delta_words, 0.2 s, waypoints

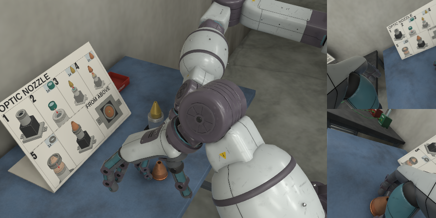R -34 848 799, 1 100 0, -95 1 -30, 54, tips 21 21 153, 33 95 155, 9 95 154. L -41 578 503, 0 100 0, 97 0 -24, 119, tips 21 14 152, 30 -130 154, 6 -130 154. Base. Camera 1674, -2 61 79, 100 3 0

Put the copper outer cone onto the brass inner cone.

R right 0 close 5t500504500i500497500m500497500 L right 0 B500500500
